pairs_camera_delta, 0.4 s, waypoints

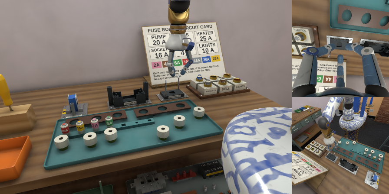R 123 -103 777, 3 91 42, -99 -4 15, 32, tips 0 -24 147, 21 12 147, -21 12 147. Base. Camera 371, -4 -90 -43

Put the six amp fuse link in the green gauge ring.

position x=-111 y=+46 z=-86 rotation rx=-0.7 ry=+0.2 rz=-0.3 grip=+1 thumb thumb_x=+0 thumb_y=+0 thumb_z=+0 index index_x=+0 index_y=+0 index_z=+0 middle middle_x=+0 middle_y=+0 middle_z=+0 | base forward=+0 left=+0 turn_left=+0.0
